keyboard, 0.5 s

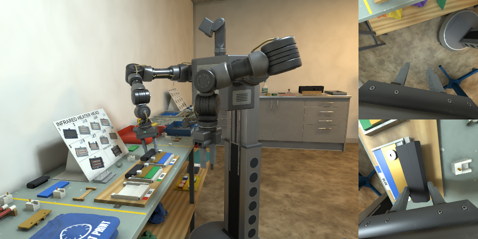R -159 400 1269, 18 98 -5, -95 19 23, 48. L 94 315 838, 0 100 0, 67 0 74, 44. Base. Camera 461, 0 18 98, 100 2 0

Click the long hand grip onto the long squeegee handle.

R> f2 s1 k2 l1 x9
